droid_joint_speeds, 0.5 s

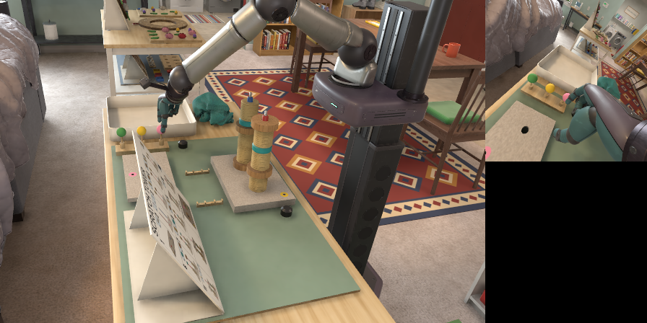R joints -13 67 -32 80 -19 29 110, 632 -190 161, 17 -2 -98, 0 -100 2, 38, tips 15 10 125, 15 84 125, 7 43 74, -10 41 66, -21 39 59. Torso joints 810. Base. Camera 794 1062 773, -30 -81 -51, -95 31 8

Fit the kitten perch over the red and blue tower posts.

[0.14, 0.42, 0.06, -0.59, 0.07, 0.17, 0.02, 0.60, 0.000, 0.000, 0.000, 0.000, 0.000, 0.000, 0.000, 0.000, 0.000, 0.000, 0.000, 0.000, 0.000, 0.000, 0.000, 0.000, 0.000, 0.000, 0.000]
